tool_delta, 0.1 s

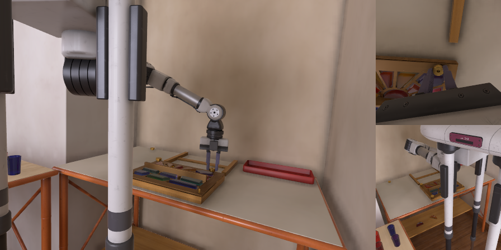R 115 247 832, 0 100 0, 99 0 -16, 23. Base. Camera 297, 1 10 100, 100 -6 0

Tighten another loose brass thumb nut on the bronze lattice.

R500500500500500552477 B500500500
